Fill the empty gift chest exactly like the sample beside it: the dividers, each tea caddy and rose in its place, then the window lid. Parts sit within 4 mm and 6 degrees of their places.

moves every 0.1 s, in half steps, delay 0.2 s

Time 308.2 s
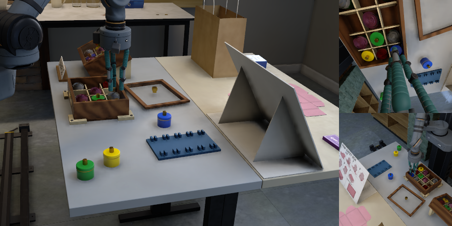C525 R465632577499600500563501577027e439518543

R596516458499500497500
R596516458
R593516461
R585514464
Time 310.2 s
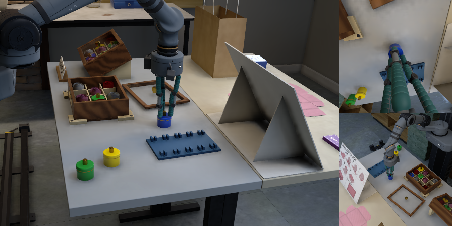C525 R502644560500600499563501577027e462535536

hold
R500500500500500500500
hold
hold
hold
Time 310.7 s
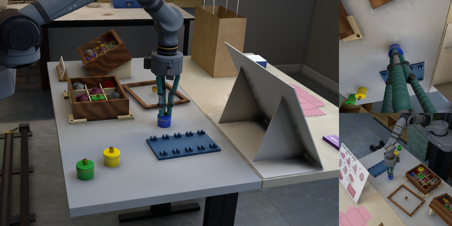C525 R502644560500600499563501577012e462535537

hold
hold
hold
hold
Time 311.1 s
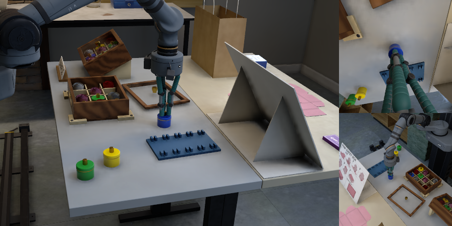C525 R502644560500600499563501577011e462535537

R500480500
R500458500
R499434502
R494422504
R473428512
